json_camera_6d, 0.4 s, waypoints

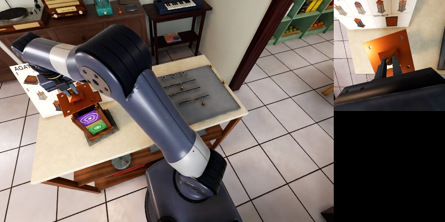R -392 -78 610, -11 41 91, 83 -46 31, 17. Base. Camera 757, 0 -55 -84
{"arm": {"position": [-0.392, -0.078, 0.610], "rotation": [-0.546, -0.785, 0.293, 0.831, -0.464, 0.307], "gripper": 0.017}, "base": [0.000, 0.000, 0.000]}

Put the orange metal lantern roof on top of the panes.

{"arm": {"position": [-0.381, -0.059, 0.612], "rotation": [-0.544, -0.786, 0.294, 0.832, -0.461, 0.308], "gripper": 0.000}, "base": [0.000, 0.000, 0.000]}
